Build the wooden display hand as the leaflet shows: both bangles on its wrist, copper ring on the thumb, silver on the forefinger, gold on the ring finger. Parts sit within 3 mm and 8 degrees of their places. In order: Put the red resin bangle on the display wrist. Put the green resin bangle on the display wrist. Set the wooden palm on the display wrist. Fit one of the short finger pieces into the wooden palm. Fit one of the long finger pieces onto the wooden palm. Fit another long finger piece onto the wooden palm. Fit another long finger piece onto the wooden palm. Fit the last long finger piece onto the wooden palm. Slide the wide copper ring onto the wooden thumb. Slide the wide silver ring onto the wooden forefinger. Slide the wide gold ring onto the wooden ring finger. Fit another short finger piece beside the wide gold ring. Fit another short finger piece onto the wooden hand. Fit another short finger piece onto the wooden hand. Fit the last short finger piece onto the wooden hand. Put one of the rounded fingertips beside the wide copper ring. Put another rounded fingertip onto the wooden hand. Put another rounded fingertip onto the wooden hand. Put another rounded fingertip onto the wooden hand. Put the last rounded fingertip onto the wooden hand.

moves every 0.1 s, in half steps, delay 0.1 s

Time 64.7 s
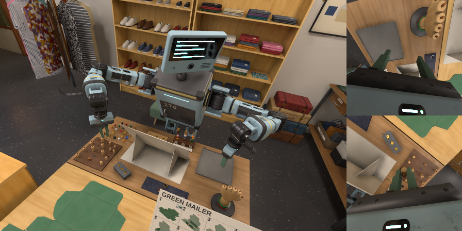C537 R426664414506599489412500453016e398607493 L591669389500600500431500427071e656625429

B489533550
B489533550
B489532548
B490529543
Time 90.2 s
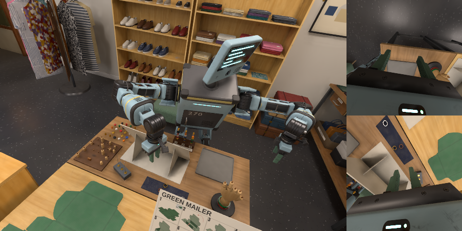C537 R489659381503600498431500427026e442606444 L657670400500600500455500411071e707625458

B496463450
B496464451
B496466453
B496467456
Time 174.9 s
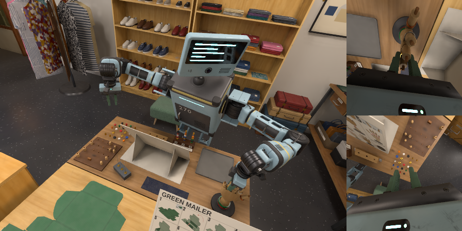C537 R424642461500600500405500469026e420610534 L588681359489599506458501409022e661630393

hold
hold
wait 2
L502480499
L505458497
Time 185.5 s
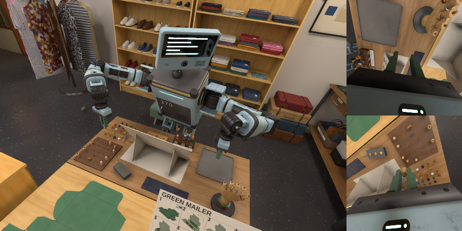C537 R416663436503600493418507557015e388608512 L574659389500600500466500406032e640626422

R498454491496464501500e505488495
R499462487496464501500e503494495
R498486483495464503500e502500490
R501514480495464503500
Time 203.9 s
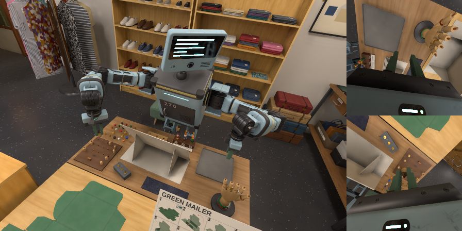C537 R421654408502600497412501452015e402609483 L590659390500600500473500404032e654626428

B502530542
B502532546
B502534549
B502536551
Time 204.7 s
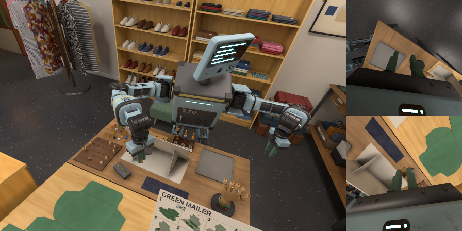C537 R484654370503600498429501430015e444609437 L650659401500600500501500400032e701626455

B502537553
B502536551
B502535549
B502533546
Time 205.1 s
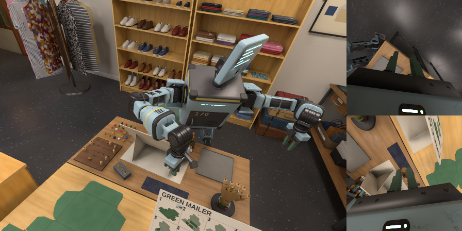C537 R523654357503600498441500419015e473609417 L683659414500600500517500401032e724626476

B502530543
B501527539
B501524534
B501520529
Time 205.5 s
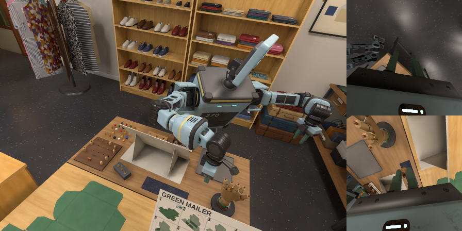C537 R556654352503600499452500412015e498609405 L707659429500600500530500405032e739626496

B502516523
B501512518
B501508512
B500504506
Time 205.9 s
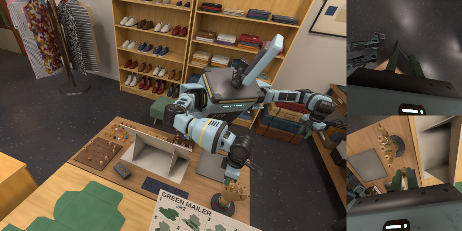C537 R575654351503600499459500409015e513609399 L720659439500600500537500407032e747626508

hold
hold
hold
hold
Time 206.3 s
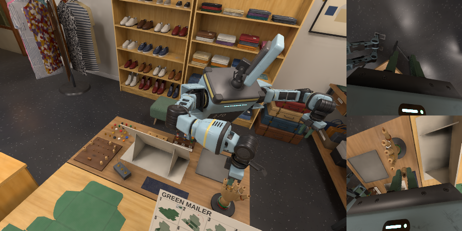C537 R577654351503600499460500408015e515609398 L721659441500600500538500407032e748626510

hold
hold
hold
R510496511500502500500
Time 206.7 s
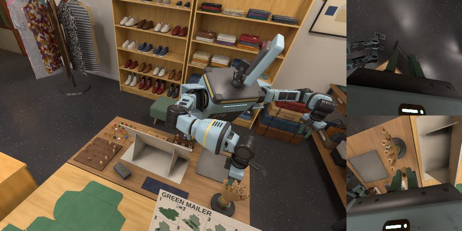C537 R577654351503600499460500408015e515609398 L721659441500600500538500407032e748626510

R525494523
R541494535499504498500
R547498543499506498500
R535512532
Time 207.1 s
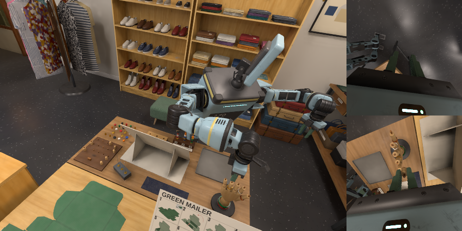C537 R583653356504600498458500409015e516608398 L721659441500600500538500407032e748626510

R519526515500502498500
R505522503502502499500
R500508500
hold
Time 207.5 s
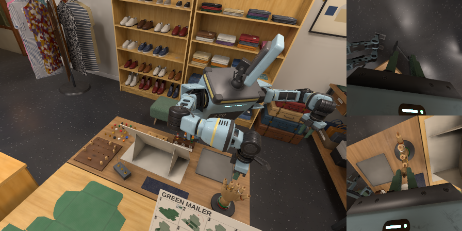C537 R587657359505600499456501410015e518610398 L721659441500600500538500407032e748626510

hold
hold
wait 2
R498510500498500500500
R498520500496500499500
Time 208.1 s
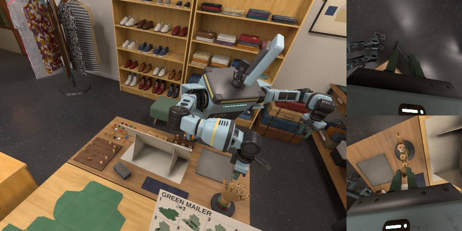C537 R587657359505600498456501410015e518610398 L721659441500600500538500407032e748626510

R498526500
R498524500
R500522500
R502520500
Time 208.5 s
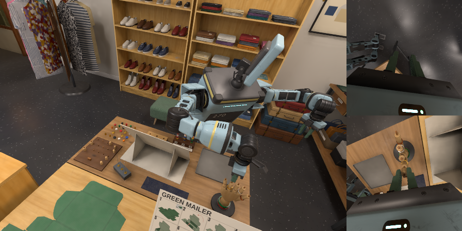C537 R587663359505600497456500410015e516612397 L721659441500600500538500407032e748626510

R502518500
R500518500
R500512500
hold
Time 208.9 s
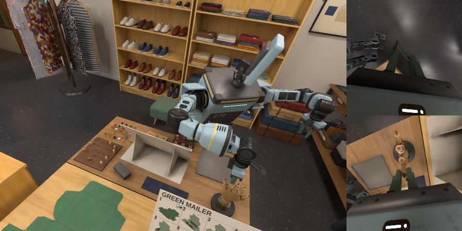C537 R587666359505600497456499410015e516614397 L721659441500600500538500407032e748626510

hold
R500504500500500500510
hold
R500502500
hold
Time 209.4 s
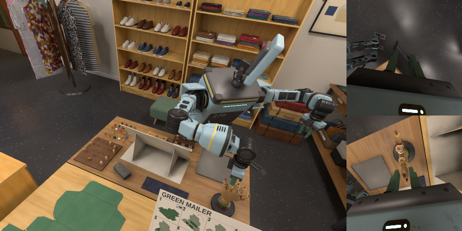C537 R587667359505600497456499410025e516614397 L721659441500600500538500407032e748626510

hold
hold
R500482500
R498464500e501480502
R496444501500502500500e502470507
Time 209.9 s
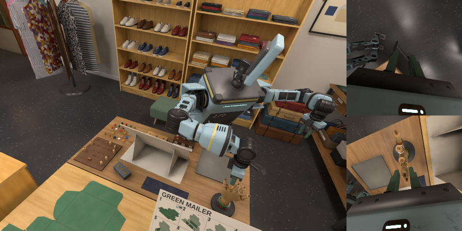C537 R587665359505600497456499410025e516613397 L721659441500600500538500407032e748626510

R486440497e498472508
R459468483502508500500e481490510
R431500470501514502500
R420526465501516502500
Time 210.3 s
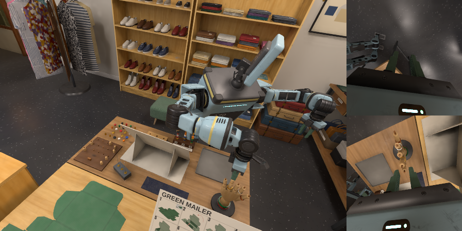C537 R583655358505600497453500412025e514609399 L721659441500600500538500407032e748626510

R426532467501516502500
R444526475501512502500
R465518485502508500500
R484508492
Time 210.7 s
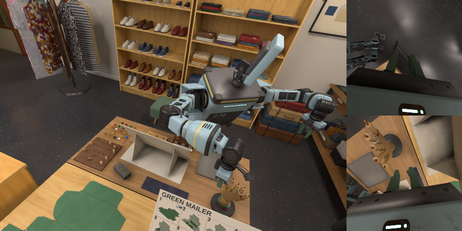C537 R567661351503600498444500417025e507613401 L721659441500600500538500407032e748626510

R495504497
hold
R500500500
hold
B500498497
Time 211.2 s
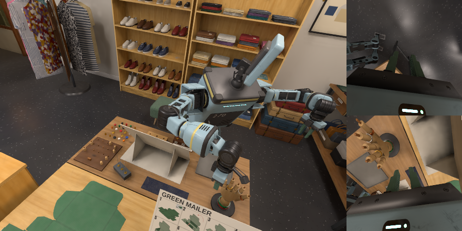C537 R565662350503600498442501418025e506613402 L721659441500600500538500407032e748625510

B499494492
B499490485
B498486479
B498482474
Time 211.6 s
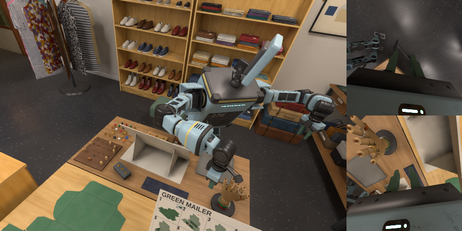C537 R558662351503600498440500420025e501613403 L716659437500600500535500406032e746625506

B497478469
B497474464
B496472460
B496469456
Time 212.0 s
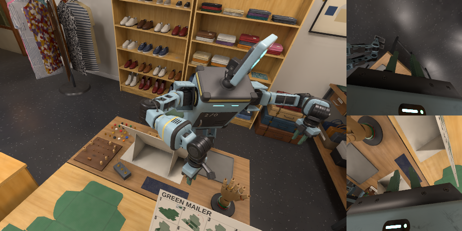C537 R532662354503600498432500427025e483613412 L699659424500600500525500403032e736625491

B495467452
B495465450
B495464448
B495463446
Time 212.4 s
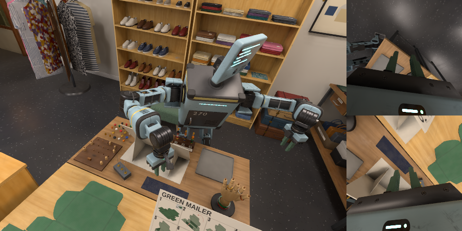C537 R496662364503600497422501437025e457613428 L671659409500600500511500401032e718625471

B494462445
B494462446
B494463447
B495464448
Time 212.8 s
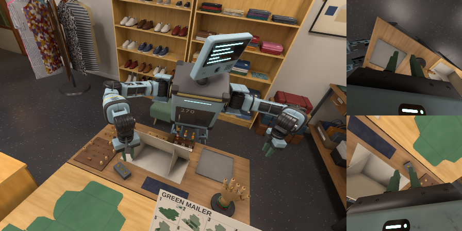C537 R457662382502600497413501451025e429613451 L637659397500600500494500400032e694625450

B495465449
B495467452
B495469455
B496472459
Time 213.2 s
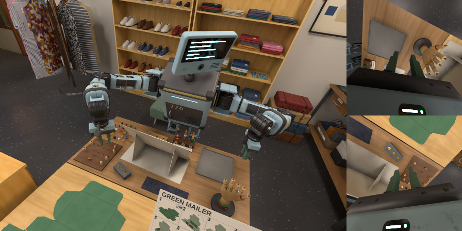C537 R425662403502600497406501465025e407613476 L605659391500600500479500402032e669625434

B497475463
B497478468
B498481473
B499485479
